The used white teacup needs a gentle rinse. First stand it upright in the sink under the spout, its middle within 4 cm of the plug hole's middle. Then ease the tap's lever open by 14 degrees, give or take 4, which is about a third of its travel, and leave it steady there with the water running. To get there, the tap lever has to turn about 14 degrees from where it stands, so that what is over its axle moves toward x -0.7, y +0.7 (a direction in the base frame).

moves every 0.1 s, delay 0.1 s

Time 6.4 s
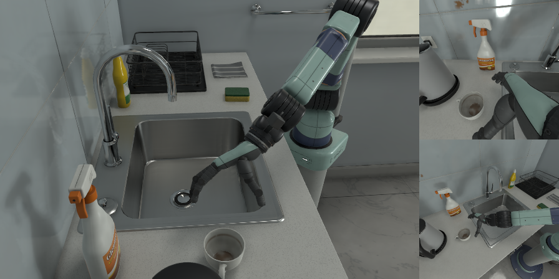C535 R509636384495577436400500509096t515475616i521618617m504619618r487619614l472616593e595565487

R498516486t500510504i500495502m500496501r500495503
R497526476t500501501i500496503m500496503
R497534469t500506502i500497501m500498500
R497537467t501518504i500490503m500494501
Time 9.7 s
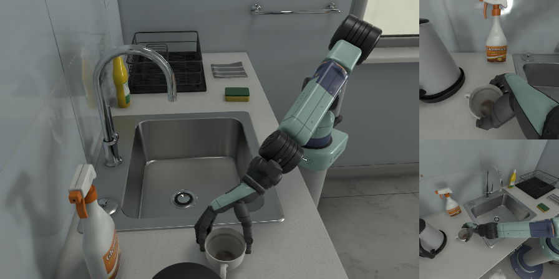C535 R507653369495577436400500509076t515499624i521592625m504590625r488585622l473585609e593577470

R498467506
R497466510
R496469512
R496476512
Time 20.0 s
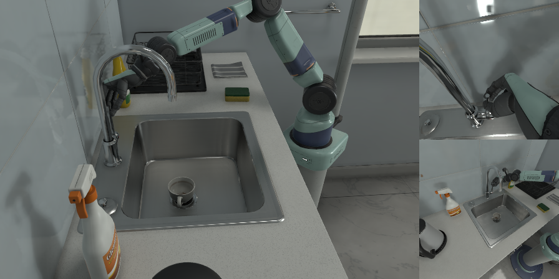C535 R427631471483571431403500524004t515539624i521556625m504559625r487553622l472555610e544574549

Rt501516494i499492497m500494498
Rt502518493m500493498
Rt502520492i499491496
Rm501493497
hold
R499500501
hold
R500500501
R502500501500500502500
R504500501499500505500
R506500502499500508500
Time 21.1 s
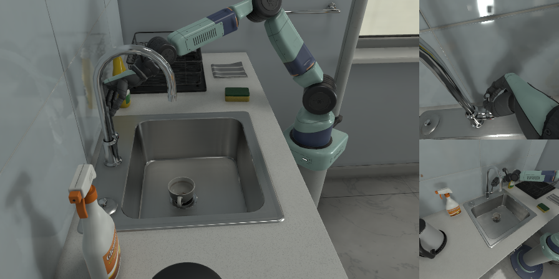C535 R427631471482571432403499524003t516540624i521556625m504559625r487553622l472555610e544574549

R509501502499500510500
R511501502499500512500t501517493i499489496m500491497
R513502502499500513500
R514502502499500513500i499486495m501490496
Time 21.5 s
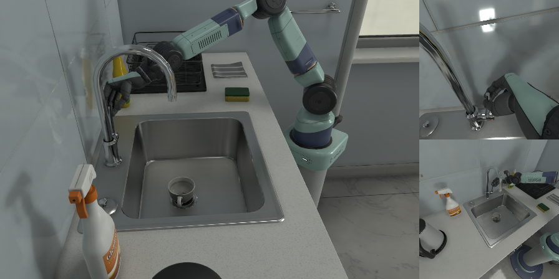C535 R429631471475568431404489524003t516541623i521559625m504561626r487553622l472555610e547572547

R513503502499500512500
R512503502499500511500
R510502502499500509500
R508502502499501507500
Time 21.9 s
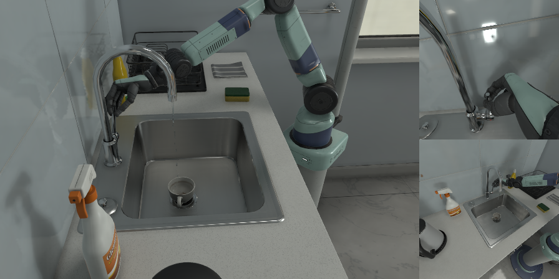C535 R432631472466564430406477524003t516541624i520558626m504561626r487553622l472555610e553567540

hold
Rt500516494
hold
hold
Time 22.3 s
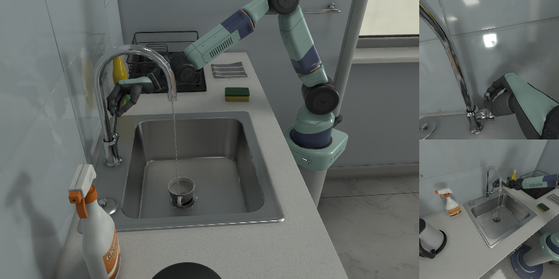C535 R433632472463561430407472525003t516541624i520558626m504560626r487553622l472555610e555565536

hold
hold
hold
Rt500512495i500490496m500492497
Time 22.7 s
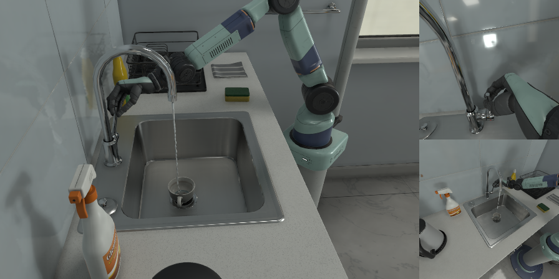C535 R433632472463561430407472525003t516541624i520558626m504560626r487553622l472555610e555565535

Rt500504499i500496499m500497499
Rt500499500i500501500m500501500r500501500l500501500
Rt500497500i499503500m500503500r500504500l500504500
Rt500495500i499505500m500505500r500506500l500506500
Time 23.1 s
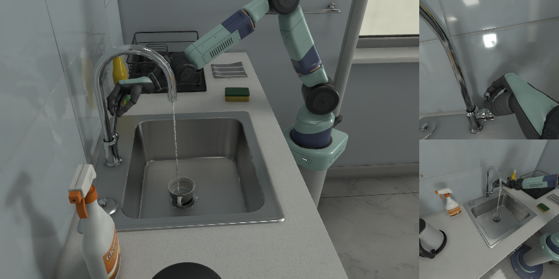C535 R433632472463561430407472525006t516540624i521561626m504562626r487553622l472555610e555565535

Rt499483500i500511499m500512499r500514500l500513500
Rt499486500i500511498m500508499r500512500l500510500
Ri501506499m500503499r500510500l501508500
Rt500497500i501500500m500498500l500506499
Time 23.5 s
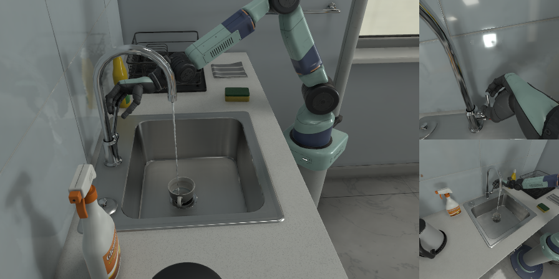C535 R433632472463561430407472525031t515526624i521572625m504572625r487567622l472568610e555565536

hold
Rl500502500
hold
hold
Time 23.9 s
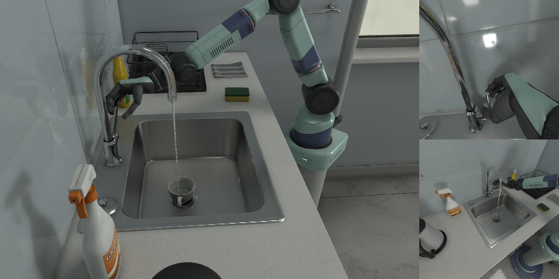C535 R433632472463561430407472525031t515524624i521570625m504570625r487570622l472572609e555565536

hold
hold
R503496505
R506490511
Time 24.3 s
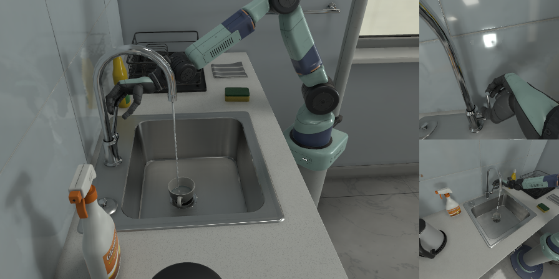C535 R433632472463561430407472525031t515524624i521570625m504569625r487570622l473572610e555565536

R511482520
R514476527
R516473532
R517471534
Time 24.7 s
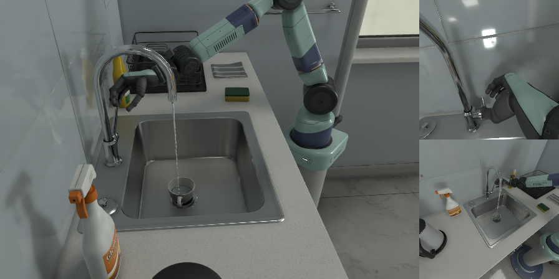C535 R436627478463561430407472525031t515524624i521570625m504569625r487570622l473572610e559564541

R516473531
R514477527
R511482519
R507487514
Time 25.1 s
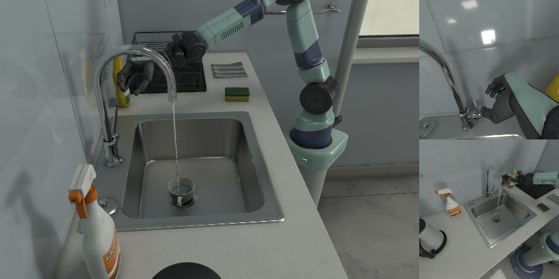C535 R441619487463561430407472525031t515524624i521570625m504569625r487570622l473572610e566563553

R504492508
hold
hold
hold
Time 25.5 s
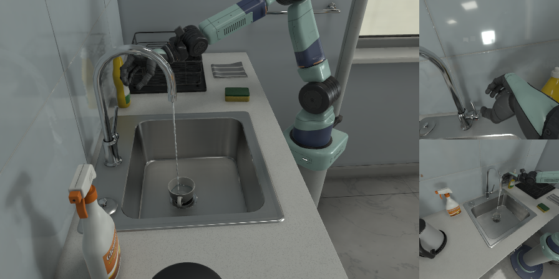C535 R442616490463561430407472525031t515524624i521570625m504569625r487570622l473572610e569563559

hold
hold
hold
hold
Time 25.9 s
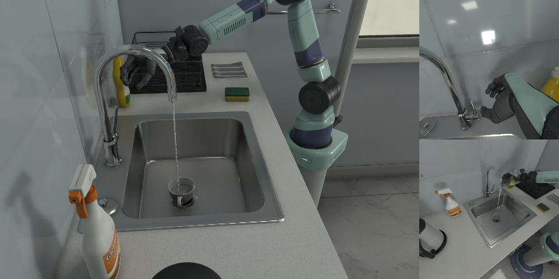C535 R442616490463561430407472525031t515524624i521570625m504569625r487570622l473572610e569563559

hold
hold
hold
hold
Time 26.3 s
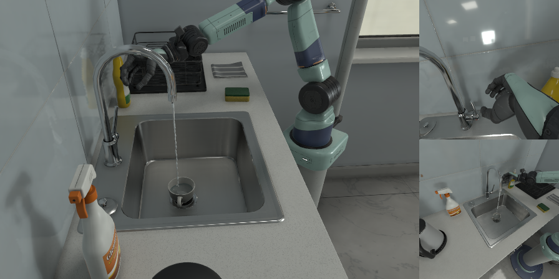C535 R442616490463561430407472525031t515524624i521570625m504569625r487570622l473572610e569563559

hold
hold
hold
hold
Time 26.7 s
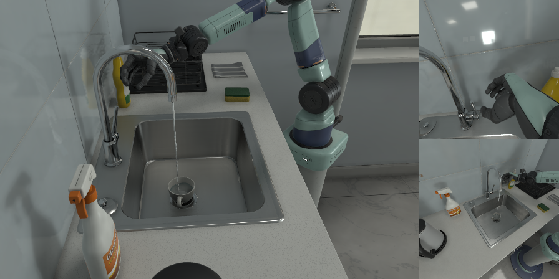C535 R442616490463561430407472525031t515524624i521570625m504569625r487570622l473572610e569563559

hold
hold
hold
hold
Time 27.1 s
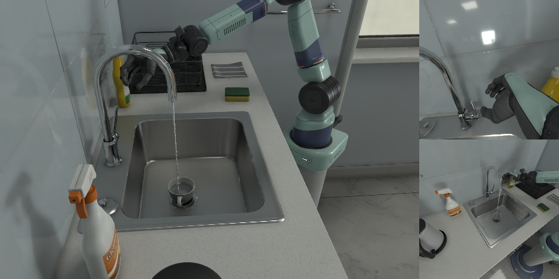C535 R442616490463561430407472525031t515524624i521570625m504569625r487570622l473572610e569563559

done
